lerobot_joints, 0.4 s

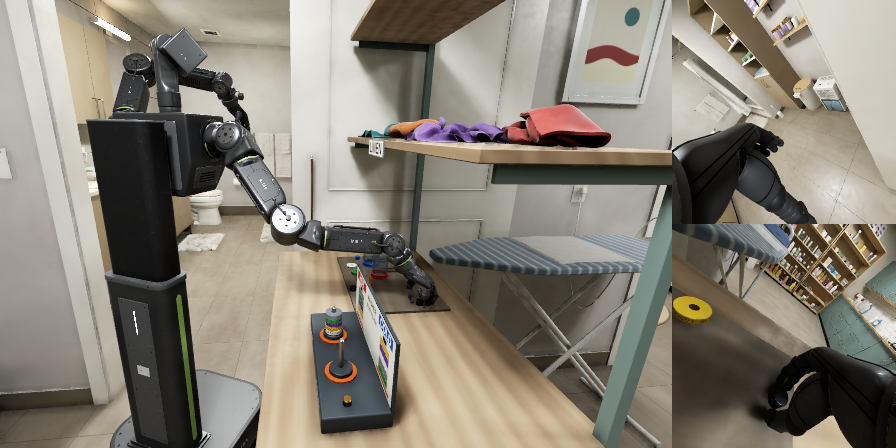R joints -24 37 61 61 26 -49 22, 120 -782 21, 0 0 -100, 14 -99 0, 32, tips 13 17 104, 20 62 105, 5 62 105, -8 34 56, -18 33 50. L joints 146 23 -116 107 103 -68 77, 473 32 492, 0 0 -100, -100 0 0, 81, tips 13 10 103, 18 -89 104, 3 -90 105, -11 -90 102, -24 -88 86. Torso joints 803. Base. Camera -781 -802 493, 92 29 -27, 31 -95 2
{"right_j1.pos": -24.4, "right_j2.pos": 37.4, "right_j3.pos": 61.4, "right_j4.pos": 61.1, "right_j5.pos": 25.8, "right_j6.pos": -49.1, "right_j7.pos": 22.1, "right_grip.pos": 40, "right_thumb_x.pos": 12.7, "right_thumb_y.pos": 17.3, "right_thumb_z.pos": 104.2, "right_index_x.pos": 19.6, "right_index_y.pos": 62.0, "right_index_z.pos": 105.1, "right_middle_x.pos": 4.8, "right_middle_y.pos": 61.8, "right_middle_z.pos": 105.0, "right_ring_x.pos": -8.4, "right_ring_y.pos": 33.7, "right_ring_z.pos": 55.7, "right_little_x.pos": -18.1, "right_little_y.pos": 32.8, "right_little_z.pos": 50.4, "left_j1.pos": 146.3, "left_j2.pos": 23.0, "left_j3.pos": -116.1, "left_j4.pos": 106.8, "left_j5.pos": 102.8, "left_j6.pos": -68.1, "left_j7.pos": 77.3, "left_grip.pos": 100, "left_thumb_x.pos": 12.7, "left_thumb_y.pos": 10.3, "left_thumb_z.pos": 103.3, "left_index_x.pos": 17.7, "left_index_y.pos": -89.0, "left_index_z.pos": 104.3, "left_middle_x.pos": 3.3, "left_middle_y.pos": -89.5, "left_middle_z.pos": 105.2, "left_ring_x.pos": -10.5, "left_ring_y.pos": -90.1, "left_ring_z.pos": 102.1, "left_little_x.pos": -23.7, "left_little_y.pos": -87.9, "left_little_z.pos": 85.7, "t1.pos": 802.8, "forward.pos": 0.0, "left.pos": 0.0, "turn_left.pos": 0.0}

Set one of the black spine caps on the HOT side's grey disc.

{"right_j1.pos": -24.4, "right_j2.pos": 37.4, "right_j3.pos": 61.4, "right_j4.pos": 61.2, "right_j5.pos": 25.8, "right_j6.pos": -49.1, "right_j7.pos": 22.1, "right_grip.pos": 23, "right_thumb_x.pos": 12.8, "right_thumb_y.pos": 25.3, "right_thumb_z.pos": 104.2, "right_index_x.pos": 19.7, "right_index_y.pos": 52.7, "right_index_z.pos": 105.3, "right_middle_x.pos": 5.8, "right_middle_y.pos": 51.9, "right_middle_z.pos": 105.1, "right_ring_x.pos": -8.4, "right_ring_y.pos": 34.3, "right_ring_z.pos": 55.4, "right_little_x.pos": -18.1, "right_little_y.pos": 32.8, "right_little_z.pos": 49.4, "left_j1.pos": 146.3, "left_j2.pos": 23.0, "left_j3.pos": -116.1, "left_j4.pos": 106.8, "left_j5.pos": 102.8, "left_j6.pos": -68.1, "left_j7.pos": 77.3, "left_grip.pos": 100, "left_thumb_x.pos": 12.7, "left_thumb_y.pos": 10.3, "left_thumb_z.pos": 103.3, "left_index_x.pos": 17.7, "left_index_y.pos": -89.0, "left_index_z.pos": 104.3, "left_middle_x.pos": 3.3, "left_middle_y.pos": -89.5, "left_middle_z.pos": 105.2, "left_ring_x.pos": -10.5, "left_ring_y.pos": -90.1, "left_ring_z.pos": 102.1, "left_little_x.pos": -23.7, "left_little_y.pos": -87.9, "left_little_z.pos": 85.7, "t1.pos": 802.8, "forward.pos": -0.2, "left.pos": 0.0, "turn_left.pos": 0.0}
